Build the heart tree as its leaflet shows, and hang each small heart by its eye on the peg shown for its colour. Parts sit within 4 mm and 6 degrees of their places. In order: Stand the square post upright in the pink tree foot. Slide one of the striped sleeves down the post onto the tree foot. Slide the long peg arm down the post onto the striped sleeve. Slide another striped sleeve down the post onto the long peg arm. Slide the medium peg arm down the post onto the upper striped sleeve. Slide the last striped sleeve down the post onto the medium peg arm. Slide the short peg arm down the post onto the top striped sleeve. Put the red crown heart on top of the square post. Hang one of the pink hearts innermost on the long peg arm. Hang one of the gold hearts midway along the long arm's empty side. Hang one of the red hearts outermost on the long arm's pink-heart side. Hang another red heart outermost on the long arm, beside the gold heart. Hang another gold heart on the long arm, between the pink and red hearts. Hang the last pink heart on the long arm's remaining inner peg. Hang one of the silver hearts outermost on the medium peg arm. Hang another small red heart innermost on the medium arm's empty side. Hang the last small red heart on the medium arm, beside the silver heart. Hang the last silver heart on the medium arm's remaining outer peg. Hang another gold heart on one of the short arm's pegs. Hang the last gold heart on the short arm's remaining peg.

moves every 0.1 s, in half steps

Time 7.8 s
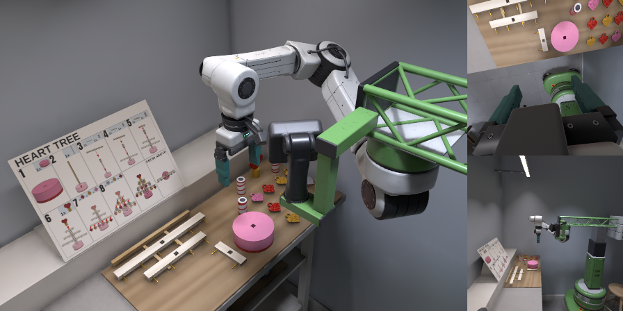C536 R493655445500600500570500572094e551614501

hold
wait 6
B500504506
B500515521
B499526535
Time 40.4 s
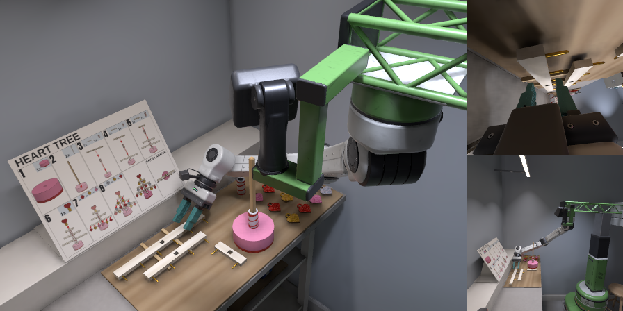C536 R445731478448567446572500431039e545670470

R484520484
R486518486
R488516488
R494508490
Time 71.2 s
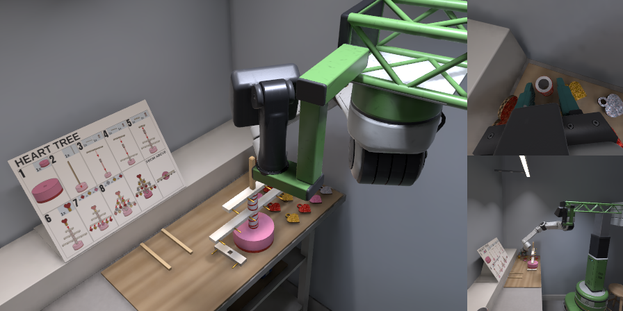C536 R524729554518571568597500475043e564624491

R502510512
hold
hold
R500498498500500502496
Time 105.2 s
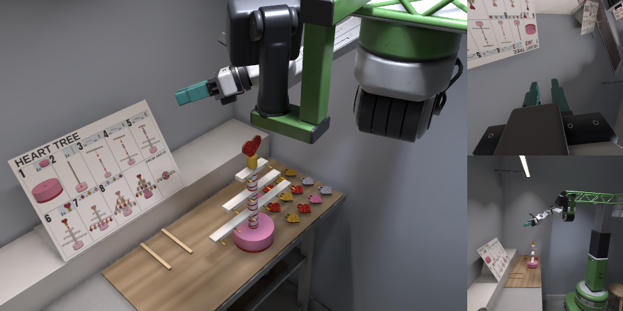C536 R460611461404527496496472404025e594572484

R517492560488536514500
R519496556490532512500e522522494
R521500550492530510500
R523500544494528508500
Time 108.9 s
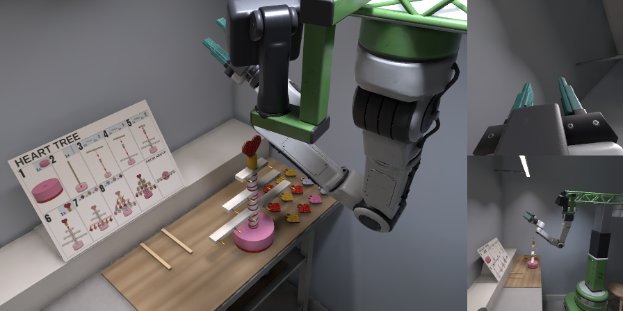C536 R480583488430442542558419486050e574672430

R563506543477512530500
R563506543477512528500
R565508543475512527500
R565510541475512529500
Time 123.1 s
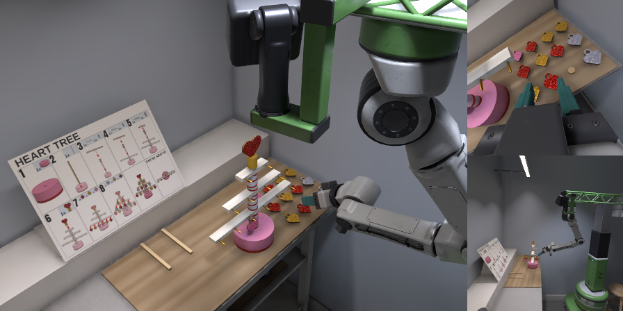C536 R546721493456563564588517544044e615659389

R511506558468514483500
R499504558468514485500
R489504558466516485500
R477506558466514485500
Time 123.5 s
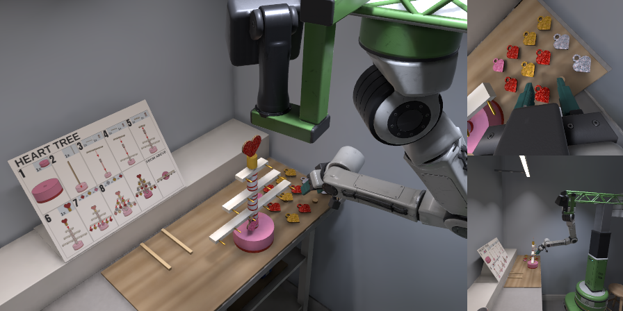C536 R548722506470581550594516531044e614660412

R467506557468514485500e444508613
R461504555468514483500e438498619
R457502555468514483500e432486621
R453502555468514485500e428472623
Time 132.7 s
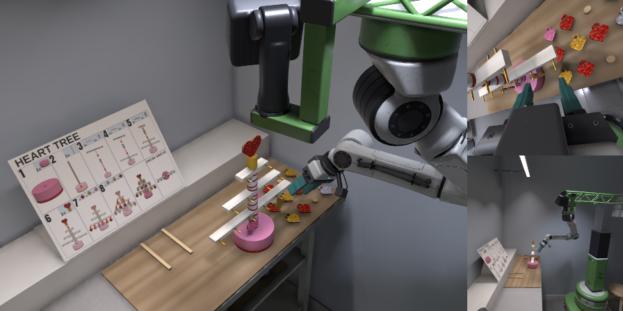C536 R534705486443581517574541553049e626649411

R493496550485484468500
R481494558485484470500e456492619
R471494565485486470500e434498619
R463496567483486470500e426486625
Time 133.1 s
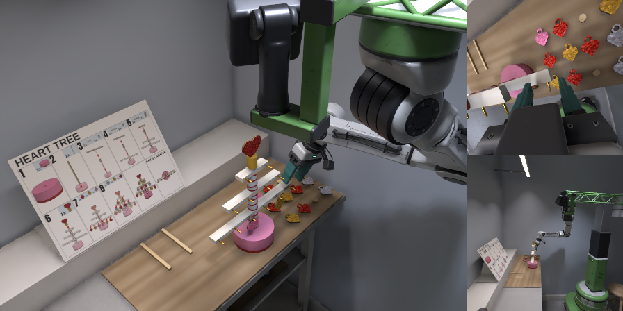C536 R531704497459591503576532557049e618646438

R461504559483484470500e414488614
R463514549485484470500e412488596
R467530529485484470500e416484582
R472542517485484470500e415494562
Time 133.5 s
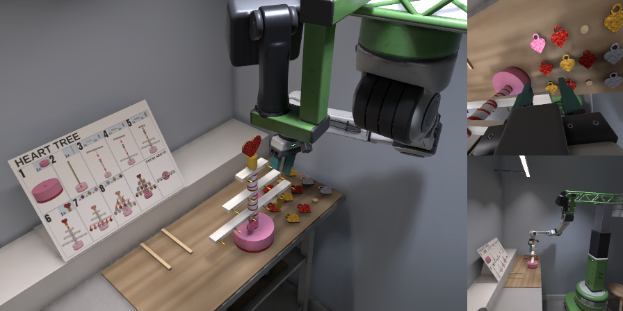C536 R522708508484598486574522563049e600643460

R478556500485484470500e411510540
R480566488485484472500e415510530
R486568484487486474500
R490566484492490478500
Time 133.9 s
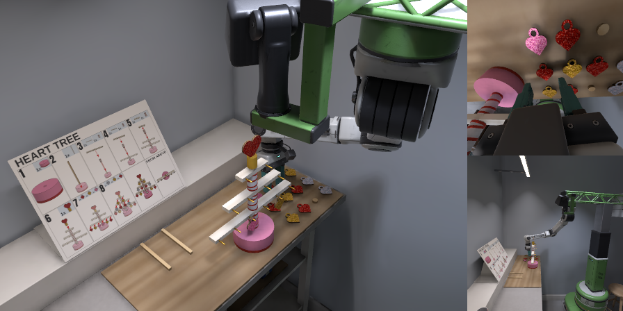C536 R518722506505596474571515569049e581644468

R496554486496494488500
R500540488498496496500
R502520494
R500506498
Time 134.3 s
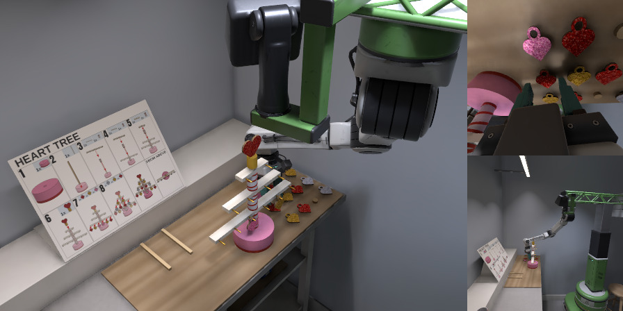C536 R518730504509596473569513571049e575646468

hold
hold
R502516496
R504530492
R504534490
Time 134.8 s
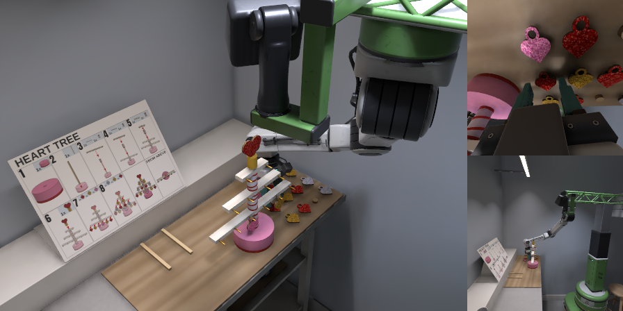C536 R518733504509596473569513571049e575647467

R504528492
R502516496
hold
R500500500
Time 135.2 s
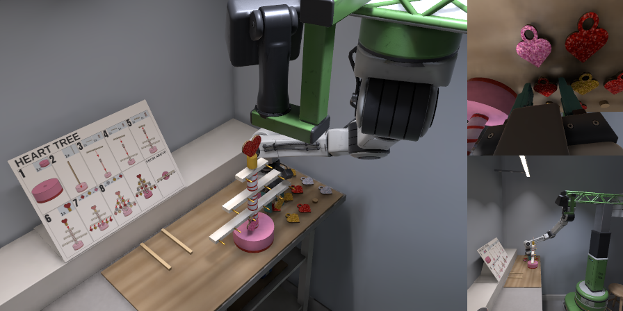C536 R519737503509596473569513571049e574648466

R500500500502500500489
hold
hold
hold
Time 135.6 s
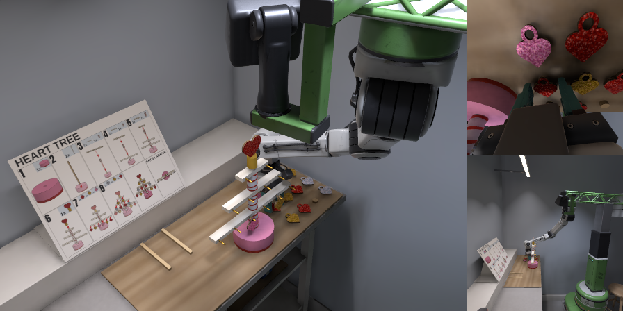C536 R519737503509596473569513571045e574649466

hold
hold
R500494500
R502476502500500500494
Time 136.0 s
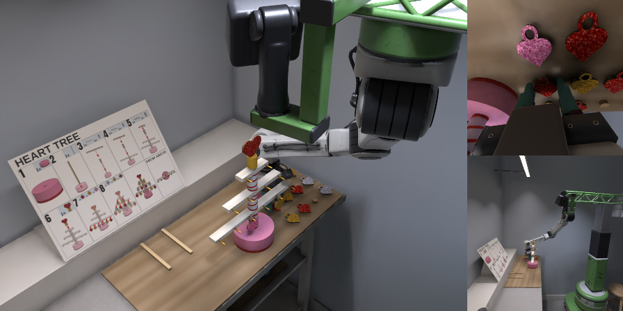C536 R519736503509596473569513571043e574648466

R502454506502500502500
R500428520506500508500
R497412536512500514500
R499408552516500518500
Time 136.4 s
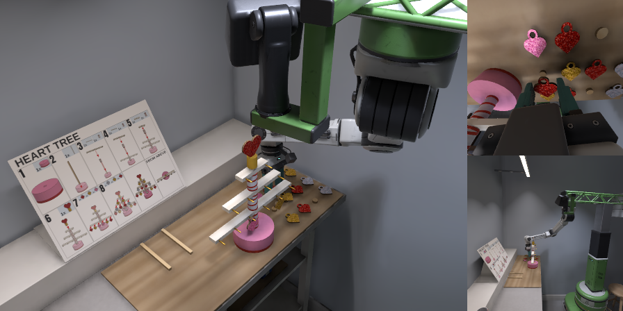C536 R519720508503598480569513572043e582645467

R501412554520500522500
R509418540523500526500
R522432518525500528500
R540452485525500528500
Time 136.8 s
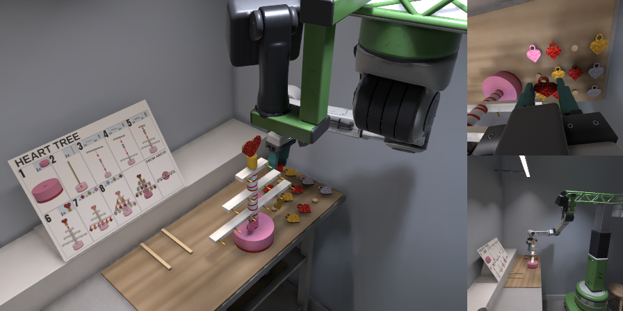C536 R522704515484599498566512574043e596642464

R551472455525500526500
R555488431523500526500
R552498421520500524500
R540506413522500524500
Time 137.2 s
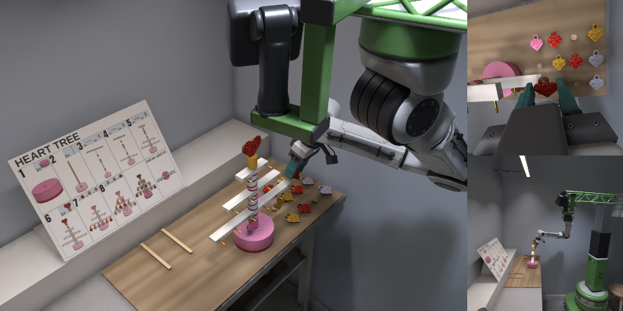C536 R534701500467593516564510576043e614650437

R522510410525500526500e551524345
R498514410525500528500
R480518412525498526500
R462520413525498526500
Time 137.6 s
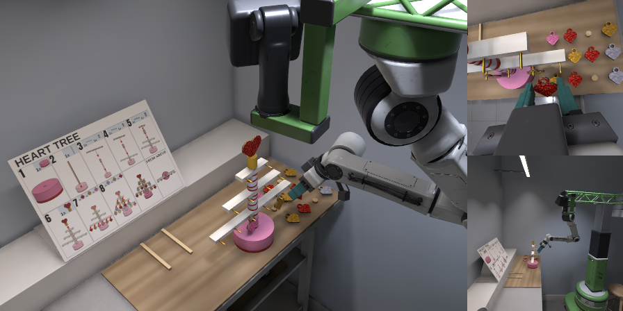C536 R532705481450580532562507578043e621655405

R450520413525500528500
R438518415523500528500
R432518417523498526500
R428518421520498524500
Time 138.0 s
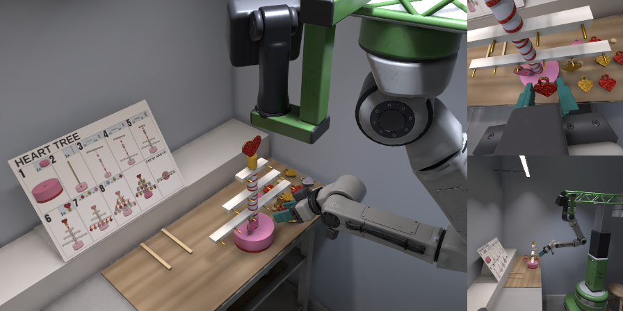C536 R520708466438565544561505579043e615657379

R424518423520500522500
R423516426520500522500
R421514428520498522500
R423514428520498522500
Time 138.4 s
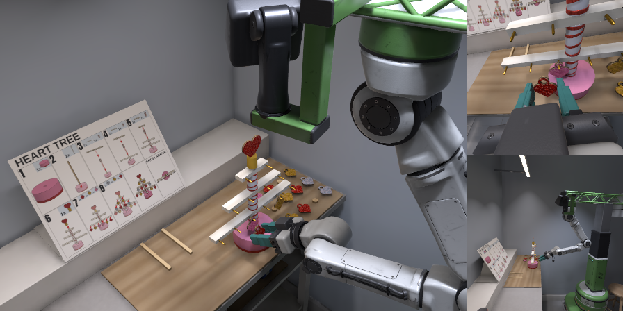C536 R501712448428544553560502580043e600660360

R425514429518498522500
R429512437516500522500
R435510451514500518500
R450506477510498510500
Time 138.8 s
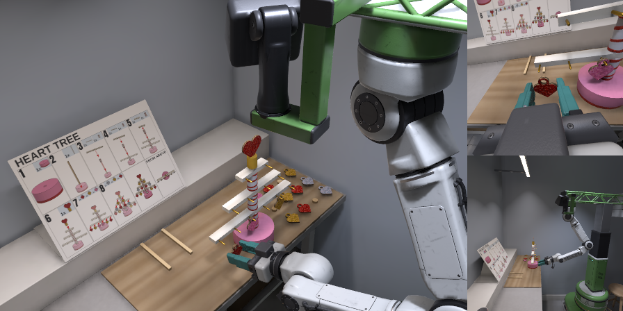C536 R488714437424529558560500580043e584660348

R466502503504498504500
R484500510
hold
R500500500
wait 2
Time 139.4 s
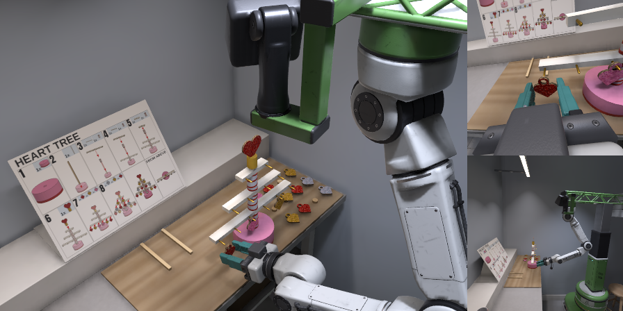C536 R483714438423526558560500580043e580662349

R492498506
R484498512
R482500516
R484500514
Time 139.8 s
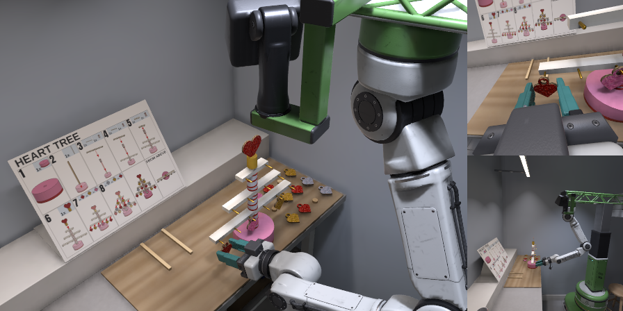C536 R481714440423526558560500580043e578663351

R488500512
R492500508
R496502502
R498504500
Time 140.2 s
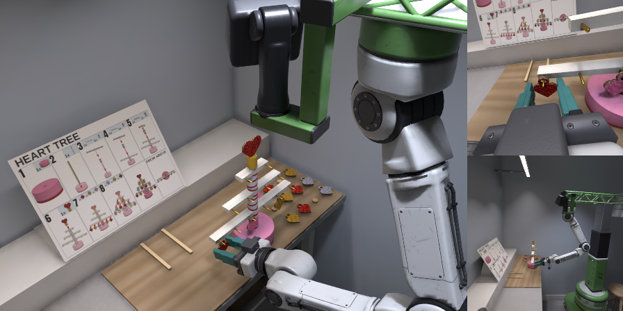C536 R479715442423526558560500580043e577665352

hold
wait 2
R500500500500500500510
R500500500500500500506
hold
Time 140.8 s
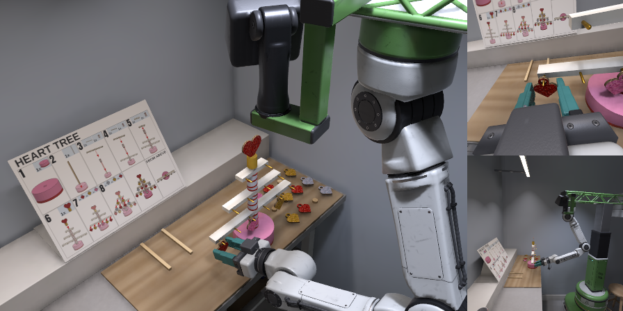C536 R478715442423526558560500580046e576665353

hold
hold
hold
R512498492
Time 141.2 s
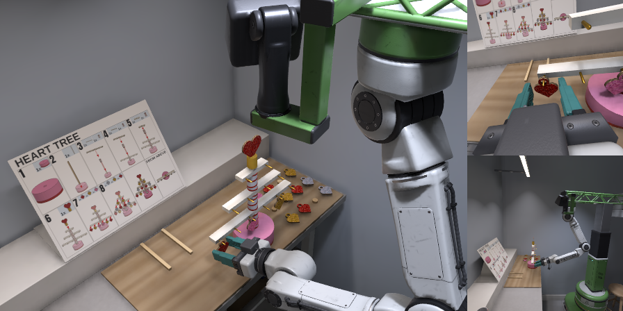C536 R479715442423526558560500580049e576665353

R530498477
R554502485496500496500
R576506520490502490500
R587510552486502486500
